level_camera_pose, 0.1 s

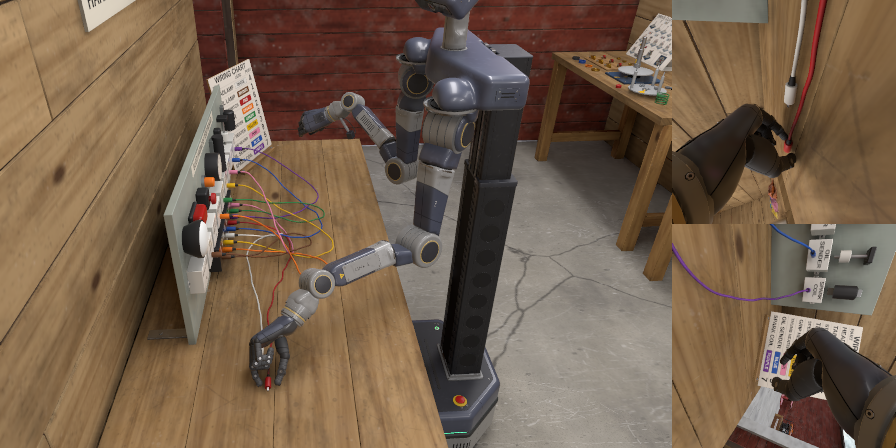R -111 762 1899, -36 64 67, -88 0 -48, 13, tips 15 27 125, 15 66 125, 6 44 74, -10 41 66, -21 40 59. L -148 901 825, 5 65 -76, 100 0 7, 13, tips 15 -27 124, 15 -67 125, 6 -44 74, -10 -40 66, -21 -39 59. Base. Camera 1733, 0 52 85, 100 0 0
R472690725464564567412500452013t500500500i500500500m500500500r500500500l500500500 L463725456505565424600500507013t500500500i500500500m500500500r500500500l500500500 B500500500

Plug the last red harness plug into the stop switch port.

R472690725464564567412500452012t500500499i500499500l500500499 L463725456505565424600500507006t500496500i500503500m500500499l500500499
